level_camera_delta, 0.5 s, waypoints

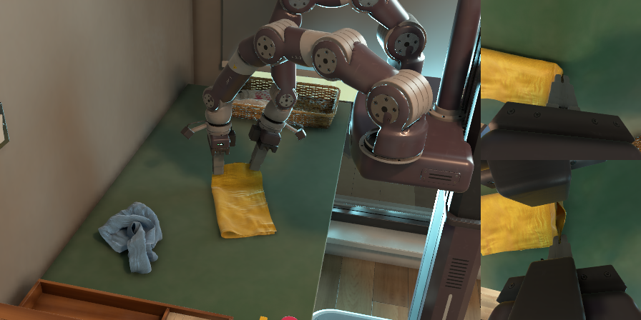R 59 900 1422, -31 95 -7, -17 1 98, 3. L -43 908 1409, 0 100 -1, -17 1 99, 3. Base. Camera 1744, 1 53 85, 100 -2 0

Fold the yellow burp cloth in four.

R505469467501500499497 L505468465502500497498 B500500500
